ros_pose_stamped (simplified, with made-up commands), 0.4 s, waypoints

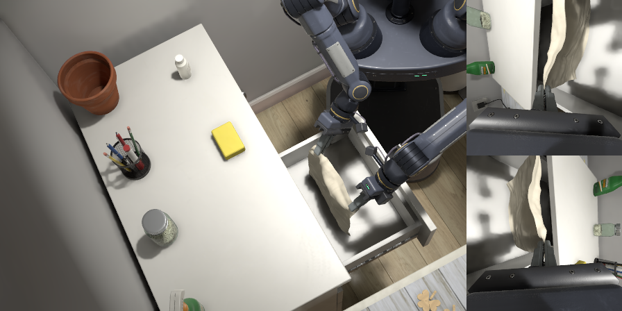R 468 -248 950, 56 -46 -69, 36 -62 70, 2. L 637 -150 953, 34 -61 -72, -36 62 -70, 2. Camera 1191 -208 2643, -38 -16 -91, -6 99 -14
right_pose: {position: {x: 0.4681, y: -0.2480, z: 0.9499}, orientation: {x: 0.873, y: 0.287, z: 0.214, w: 0.331}}
right_gripper: {position: 0.0021}
left_pose: {position: {x: 0.6374, y: -0.1501, z: 0.9535}, orientation: {x: -0.237, y: 0.895, z: -0.366, w: 0.091}}
left_gripper: {position: 0.0018}

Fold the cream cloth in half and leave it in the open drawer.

right_pose: {position: {x: 0.4886, y: -0.2823, z: 0.9008}, orientation: {x: 0.877, y: 0.287, z: 0.211, w: 0.323}}
right_gripper: {position: 0.0001}
left_pose: {position: {x: 0.6588, y: -0.1852, z: 0.9035}, orientation: {x: -0.238, y: 0.898, z: -0.359, w: 0.088}}
left_gripper: {position: 0.0000}
